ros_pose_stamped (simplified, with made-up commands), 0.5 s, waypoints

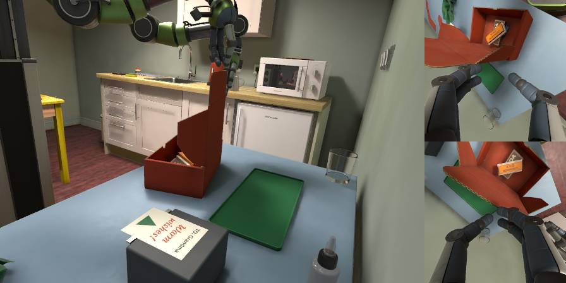R 686 -2 358, 13 0 -99, -63 77 -9, 5, tips 0 -12 145, 12 11 146, -12 11 147. L 668 195 262, 0 -63 -78, -16 77 -62, 45, tips 0 31 145, 12 -30 147, -12 -31 146. Base. Camera 808 -713 358, -18 93 -31, 97 21 7
right_pose: {position: {x: 0.6859, y: -0.0017, z: 0.3582}, orientation: {x: -0.339, y: 0.938, z: -0.023, w: 0.063}}
right_gripper: {position: 0.0054}
right_thumb: {thumb_x: 0.0000, thumb_y: -0.0119, thumb_z: 0.1449}
right_index: {index_x: 0.0115, index_y: 0.0106, index_z: 0.1463}
right_middle: {middle_x: -0.0115, middle_y: 0.0106, middle_z: 0.1467}
left_pose: {position: {x: 0.6682, y: 0.1950, z: 0.2617}, orientation: {x: 0.077, y: -0.939, z: 0.333, w: 0.028}}
left_gripper: {position: 0.0447}
left_thumb: {thumb_x: 0.0000, thumb_y: 0.0313, thumb_z: 0.1453}
left_index: {index_x: 0.0115, index_y: -0.0301, index_z: 0.1467}
left_middle: {middle_x: -0.0115, middle_y: -0.0309, middle_z: 0.1463}
base: {forward: 0.0000, left: 0.0000, turn_left: 0.000}

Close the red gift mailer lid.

right_pose: {position: {x: 0.6847, y: -0.0013, z: 0.3547}, orientation: {x: -0.338, y: 0.938, z: -0.024, w: 0.065}}
right_gripper: {position: 0.0000}
right_thumb: {thumb_x: 0.0000, thumb_y: -0.0079, thumb_z: 0.1450}
right_index: {index_x: 0.0115, index_y: 0.0066, index_z: 0.1463}
right_middle: {middle_x: -0.0115, middle_y: 0.0056, middle_z: 0.1467}
left_pose: {position: {x: 0.6661, y: 0.1821, z: 0.2608}, orientation: {x: 0.070, y: -0.940, z: 0.335, w: 0.022}}
left_gripper: {position: 0.0542}
left_thumb: {thumb_x: 0.0000, thumb_y: 0.0363, thumb_z: 0.1453}
left_index: {index_x: 0.0115, index_y: -0.0351, index_z: 0.1467}
left_middle: {middle_x: -0.0115, middle_y: -0.0349, middle_z: 0.1463}
base: {forward: -0.0002, left: 0.0000, turn_left: 0.000}
